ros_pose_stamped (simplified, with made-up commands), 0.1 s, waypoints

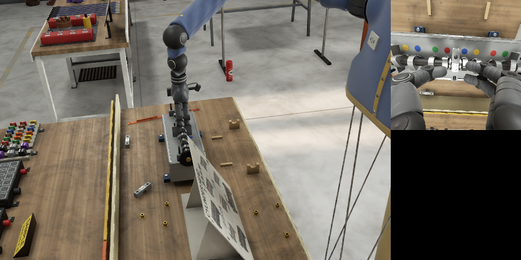R 715 -441 181, 1 -1 -100, 3 100 -1, 35, tips 0 -30 159, 15 28 161, -15 28 161. Base. Camera 873 1090 1081, -12 -84 -52, -98 17 -5
pose: {position: {x: 0.7150, y: -0.4411, z: 0.1806}, orientation: {x: 0.017, y: 1.000, z: -0.003, w: 0.003}}
gripper: {position: 0.0354}
thumb: {thumb_x: 0.0000, thumb_y: -0.0297, thumb_z: 0.1592}
index: {index_x: 0.0152, index_y: 0.0282, index_z: 0.1611}
middle: {middle_x: -0.0152, middle_y: 0.0282, middle_z: 0.1612}
base: {forward: 0.0000, left: 0.0000, turn_left: 0.000}

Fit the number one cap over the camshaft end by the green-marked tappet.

pose: {position: {x: 0.7289, y: -0.4515, z: 0.2051}, orientation: {x: 0.010, y: 1.000, z: -0.002, w: 0.002}}
gripper: {position: 0.0798}
thumb: {thumb_x: 0.0000, thumb_y: -0.0557, thumb_z: 0.1771}
index: {index_x: 0.0152, index_y: 0.0542, index_z: 0.1781}
middle: {middle_x: -0.0152, middle_y: 0.0542, middle_z: 0.1782}
base: {forward: 0.0000, left: 0.0001, turn_left: 0.000}
